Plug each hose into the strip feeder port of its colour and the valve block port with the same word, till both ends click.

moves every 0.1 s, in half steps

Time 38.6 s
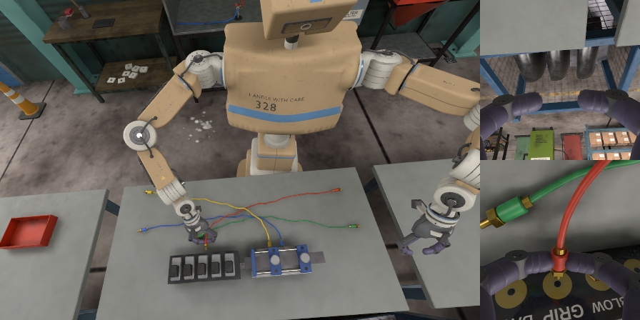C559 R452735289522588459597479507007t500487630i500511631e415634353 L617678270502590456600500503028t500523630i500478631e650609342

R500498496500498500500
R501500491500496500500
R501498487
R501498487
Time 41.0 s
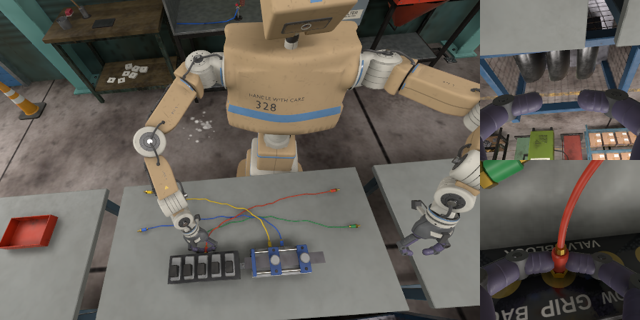C559 R453735281523591465597479508006t500488629i500511630e423635348 L617678270502590456600500503028t500523630i500478631e649609341

hold
Rt500515490i500475482
Rt500516489i500474481
Rt500517488i500473479
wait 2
R499496502t500509494i500485491
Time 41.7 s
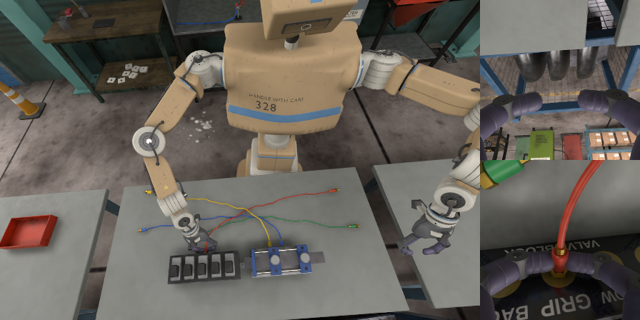C559 R453735281523591464597479508007t500488629i500511630e423635348 L617678270502590456600500503028t500523630i500478631e650609342

Rt500499500i500499500
R499494502t500498500i500502500
R500492504t500496500i500504500
R498482508t500493500i500507500
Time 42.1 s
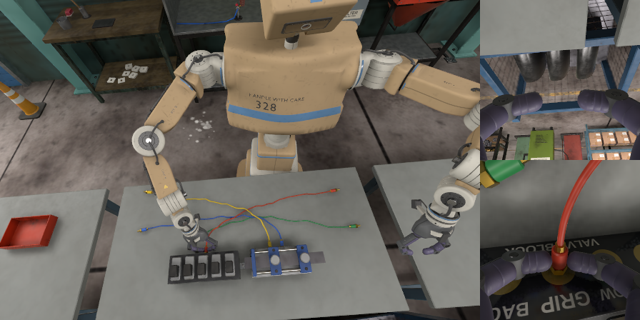C559 R453734281523591464597479508013t500484630i500514631e422635348 L617678270502590456600500503028t500523630i500478631e650609342

R495468513500504500500t500498500i500502500
R489448523502518501500t500495500i500507500
R485438533505534503500e472454512
R483450537509552505500
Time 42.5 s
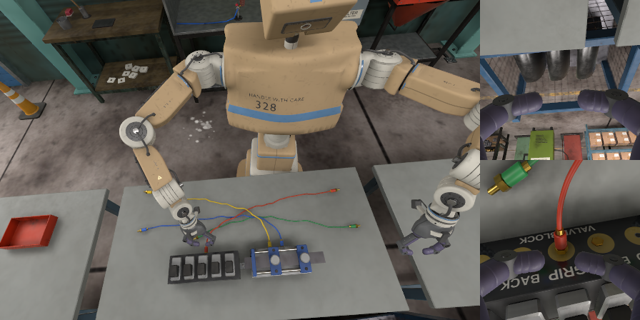C559 R450724286515592463598480492026t500479630i500521631e416628351 L617678270502590456600500503028t500523630i500478631e650609342

R487468534510562503500
R492488530511568504500
R492498525510568506500
R492504525510570506500
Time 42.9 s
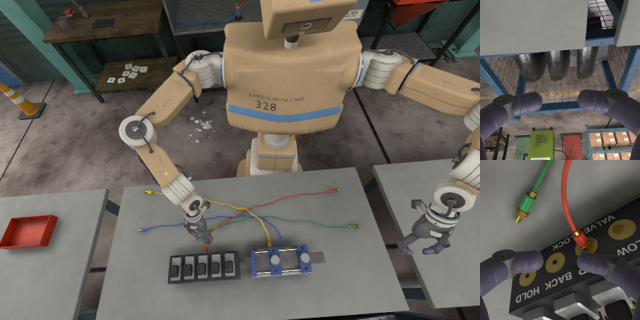C559 R448722292495594467583485447028t500478630i500522631e418626349 L617678270502590456600500503028t500523630i500478631e650609342

R493504524510568506500e550508466
R492504525511568504500
R493504524510568506500
R493510524510568506500
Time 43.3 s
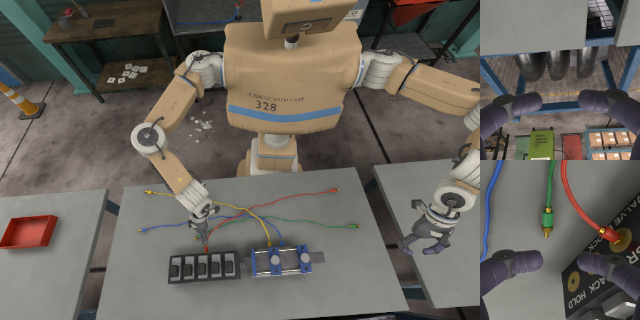C559 R446724296479596480550493413028t500478630i500522631e427628344 L617678270502590456600500503028t500523630i500478631e650609342

R493516519510568506500
R493528512509560505500
R494538506507546504500
R497538501503530502500
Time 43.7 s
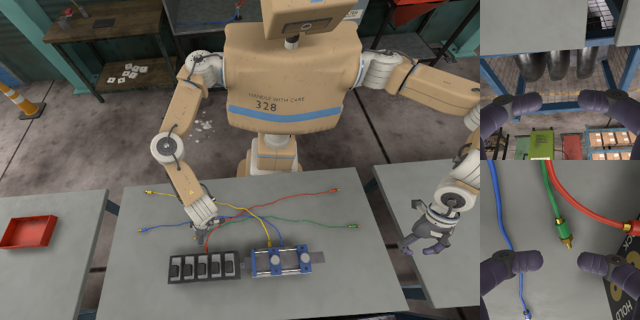C559 R444730299471596496513500401028t500478630i500522631e439635340 L617678270502590456600500503028t500523630i500478631e650609342

R498528499502516501500
R498514499
hold
R499498502
hold
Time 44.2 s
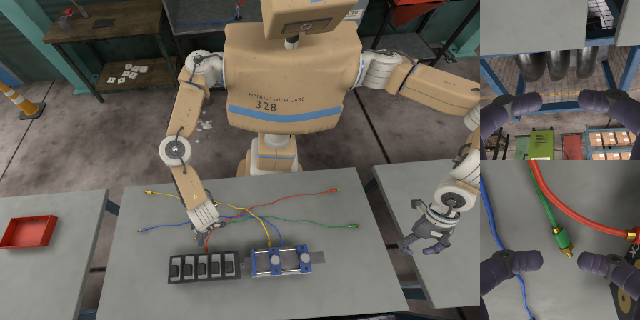C559 R444733298471596497509500400028t500478630i500522631e444638339 L617678270502590456600500503028t500523630i500478631e650609342

hold
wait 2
R499498506
hold
hold
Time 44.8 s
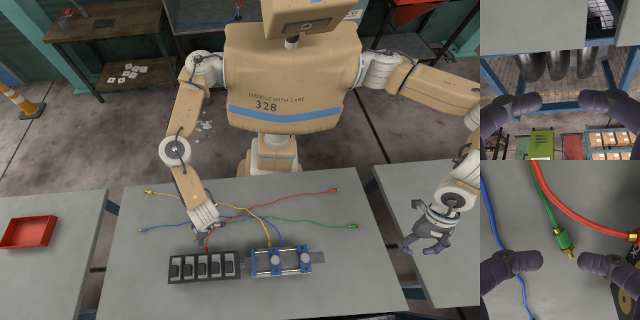C559 R444734298471596497509500400028t500478630i500522631e443638339 L617678270502590456600500503028t500523630i500478631e650609342

hold
R495504501t500502500i500497499
R490512501t500505499i500492497
R490522501t500502500i500497499
R492526502t500505498i500493497
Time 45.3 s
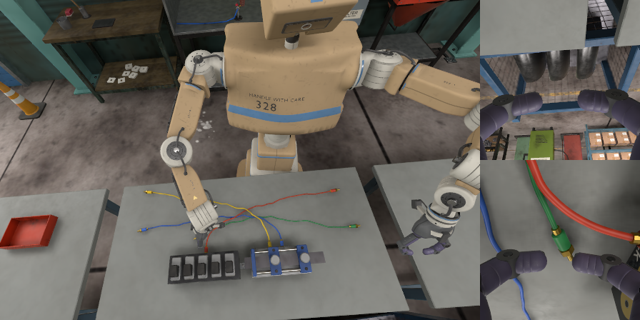C559 R443736298471596497509500400020t500481629i500517629e444640340 L617678270502590456600500503028t500523630i500478631e650609342

R495528504t500499500i500499500
R499524506499498502500t500499501i500502502
R497516510497498505500
R495506513498498508500
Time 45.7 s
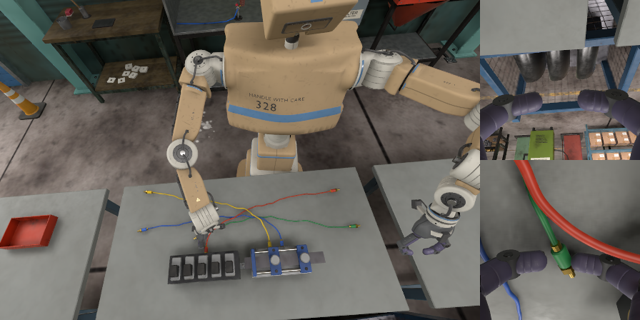C559 R442742298469595497510500400020t500481630i500518630e447643340 L617678270502590456600500503028t500523630i500478631e650609342

R492502521498494511500
R493500524500490512500
R492498521498488511500
R494496518497488510500
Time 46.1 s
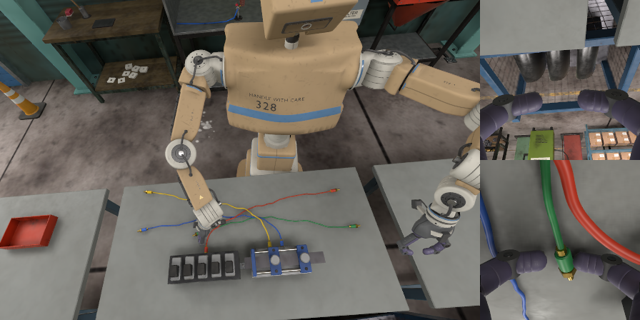C559 R441742302463593494516500401021t500481630i500519631e445644341 L617678270502590456600500503028t500523630i500478631e650609342

R496496514
R498498508
hold
hold
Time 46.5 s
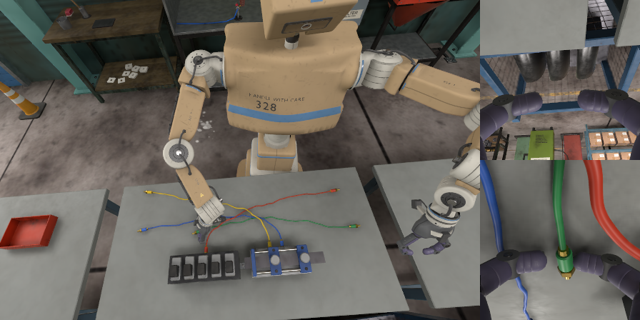C559 R441742303460591492519499402021t500481630i500519631e443644341 L617678270502590456600500503028t500523630i500478631e650609342

R496498502501488503500t500501500i500499500e507496495
R495500501501478505500t500504499i500495498
R495500501502482504500t500509496i500486493
Rt500514492i500478487
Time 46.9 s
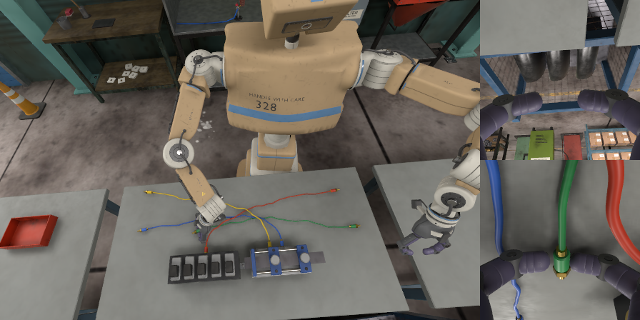C559 R440743303459591489529501404011t500485628i500513628e443643341 L617678270502590456600500503028t500523630i500478631e650609342

Rt500514492i500480487
Rt500512493i500482489
Rt500514493i500481489
Rt500510495i500484492
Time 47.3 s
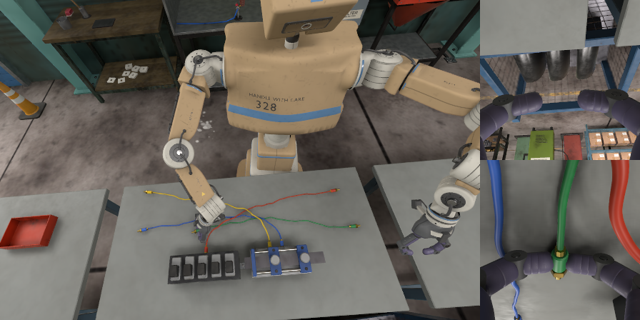C559 R440743302459591489529501404008t500487628i500512628e443643341 L617678270502590456600500503028t500523630i500478631e650609342

Rt500507497i500489495
Rt500506497
R498496503
R498482503t500507496i500488493
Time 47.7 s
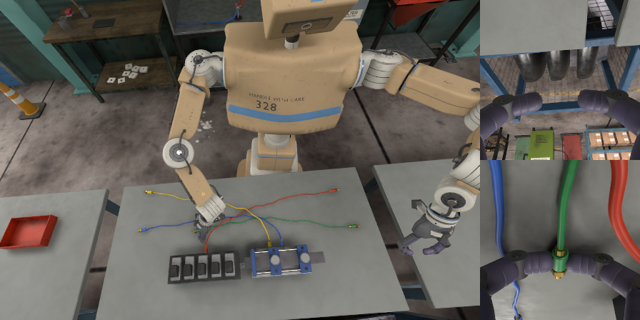C559 R440742303459591489529501404008t500487629i500512629e443643341 L617678270502590456600500503028t500523630i500478631e650609342

R497464501498494499500t500508495i500486492
R498448499498478496500t500511495i500484491
R497446498497460494500t500511494
R496454495495444493500t500512493i500482489
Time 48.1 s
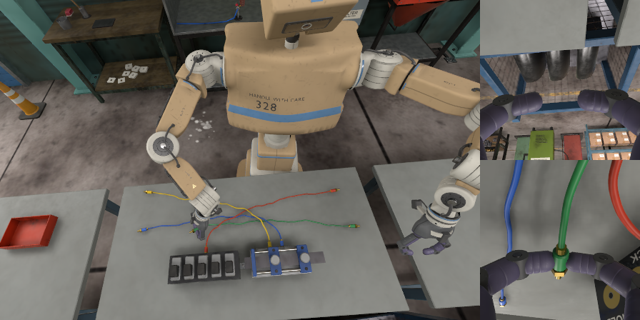C559 R440733301465591479547498412007t500488629i500512630e434636342 L617678270502590456600500503028t500523630i500478631e650609342

R495472493493436492500t500513492i500479486
R496482491493432489500t500515490i500477483e425466537
R495484488493430489500t500516489i500475481e429468542
R495486488493430489500t500517488i500474480e436478546
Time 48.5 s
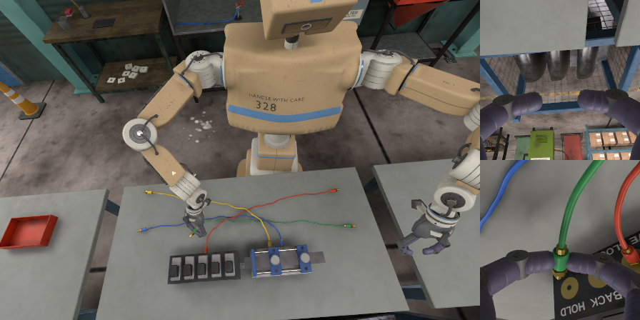C559 R440729298486592463583490444007t500488629i500512630e419628349 L617678270502590456600500503028t500523630i500478631e650609342

R495486488493430489500e438496554
R495490485493430489500
R494496478493430489500
R497514470494440490500e493522512
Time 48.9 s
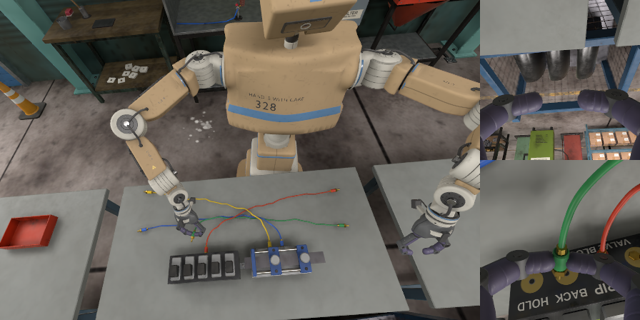C559 R440728294512590458598482489007t500488629i500512630e408627358 L617678270502590456600500503028t500523630i500478631e650609342

R498528464495454493500e514536492
R499532469496470495500
R501524478497486498500
R501514491498496499500
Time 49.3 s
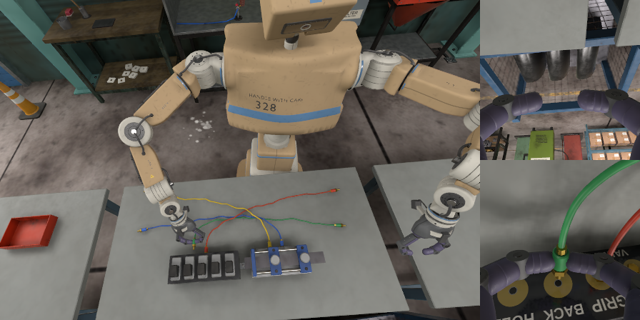C559 R440735289522589459598479507007t500488629i500512630e411633357 L617678270502590456600500503028t500523630i500478631e650609342

Rt500514491i500477484
R499498502500500500500t500510494i500482489
Rt500507496i500487492
hold
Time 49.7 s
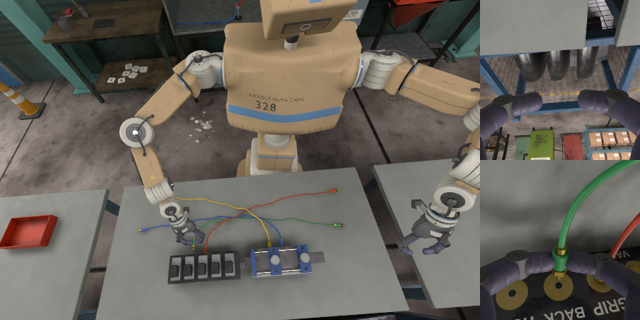C559 R440735288522589459598479507007t500488630i500512630e412634356 L617678270502590456600500503028t500523630i500478631e650609342

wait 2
R502496501
Rt500508495i500486491
Ri500485491
Rt500509494i500485490
Ri500484490
hold
R501496498500498500500
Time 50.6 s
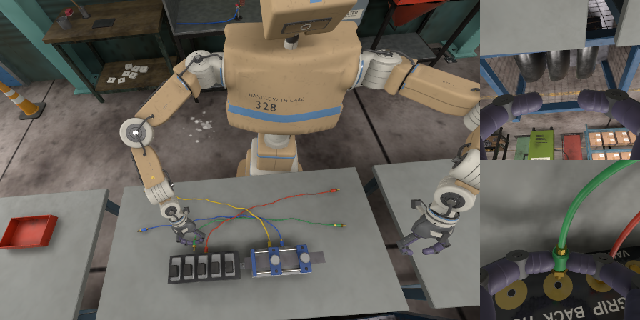C559 R440735288522589459598479507007t500488629i500512630e412634356 L617678270502590456600500503028t500523630i500478631e650609342

R501494491500494500500
R501494487500494500500
R501496487500496500500
R501496487
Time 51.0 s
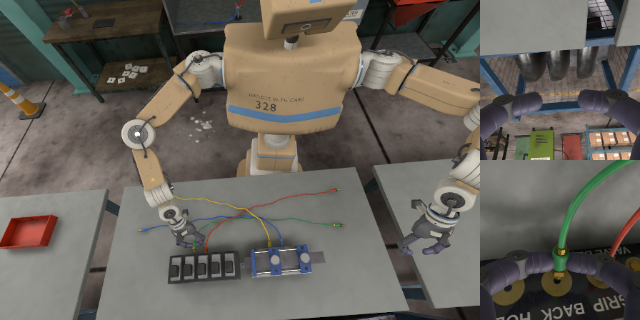C559 R440735286523589460597479510007t500488629i500512630e414634355 L617678270502590456600500503028t500523630i500478631e650609342

R502496489
R502496489502500501500
R501496491504500500500
R501494491506500501500
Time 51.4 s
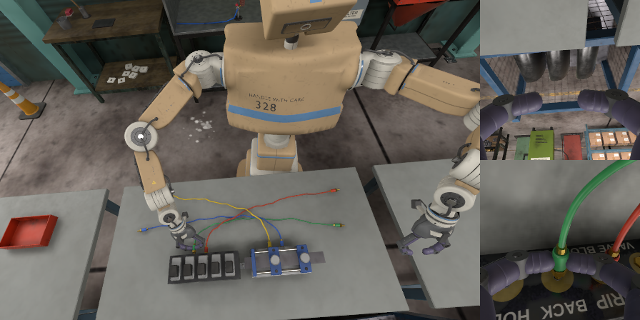C559 R440735283523590462597479510007t500488629i500512630e416635353 L617678270502590456600500503028t500523630i500478631e650609342

R502494489504500500500
R503494488t500511493i500481487
R501494487t500513492i500479485
R501494487500500500500t500515491i500477483
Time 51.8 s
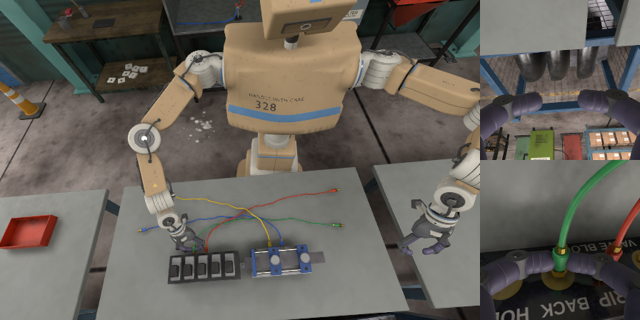C559 R441735282523591464597479510007t500488629i500512630e419635351 L617678270502590456600500503028t500523630i500478631e650609342

R501494482t500516489i500475480
R502492480i500474479
R501492478t500516489
R501492482i500474480
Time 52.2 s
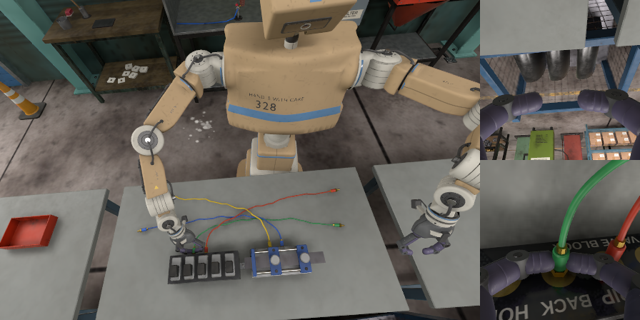C559 R441735280523591465597479509007t500488629i500512629e421636349 L617678270502590456600500503028t500523630i500478631e650609341

R502492485t500517488i500474482
hold
hold
R501492494
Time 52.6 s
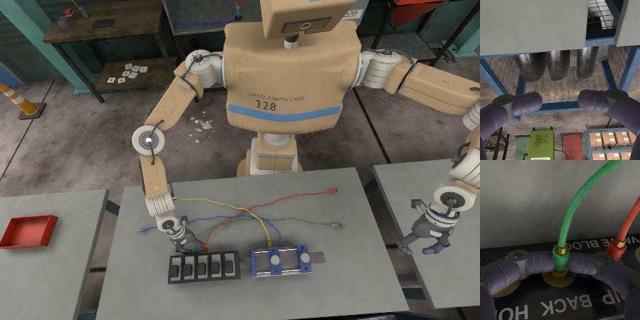C559 R441735280523591465597479509007t500488629i500512629e422636349 L617678271502590456600500503028t500523630i500478631e649610341

R501492503
R500494504
R501494505
R501494505
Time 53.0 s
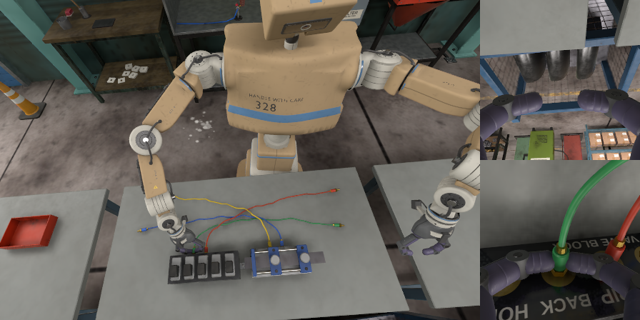C559 R441735280523591464597479509007t500488630i500512630e420635350 L617678270502590456600500503028t500523630i500478631e650609342

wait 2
Rt500509494i500486491
R501494503t500500499i500499500
Rt500498500i500502500
R500492504t500496500i500504500
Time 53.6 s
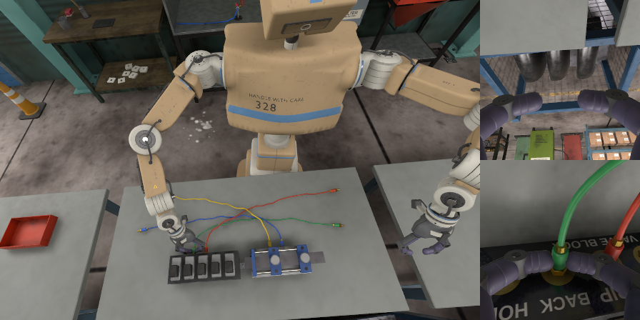C559 R441734280523591464597479509010t500486630i500513631e420635350 L617678270502590456600500503028t500523630i500478631e650609342

R498480508t500494501i500507500
R492466514500502500500t500498500i500502500
R478452526501510503500t500494500i500507500
R465442540501520503500i500505500
